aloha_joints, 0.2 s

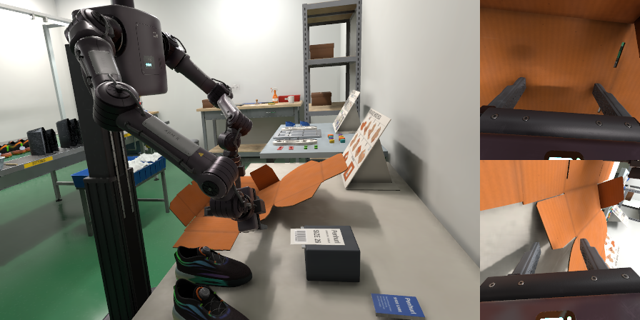R joints 37 37 -61 42 -51 41 74, 515 -202 853, 21 85 -49, -20 53 82, 64. L joints 43 21 -83 81 -66 -42 138, 375 48 815, 3 0 -100, -2 100 0, 110. Torso joints 884. Base. Camera 674 -1042 1224, -24 94 -23, 97 23 -7
[0.748, 0.371, -1.448, 1.410, -1.154, -0.729, 2.416, 1.00, 0.653, 0.646, -1.072, 0.741, -0.898, 0.715, 1.288, 0.59, 0.884, 0.000, 0.000, 0.000]

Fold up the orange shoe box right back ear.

[0.740, 0.363, -1.469, 1.383, -1.099, -0.735, 2.380, 1.00, 0.560, 0.671, -0.966, 0.871, -0.852, 0.632, 1.280, 0.59, 0.883, 0.000, 0.000, 0.000]
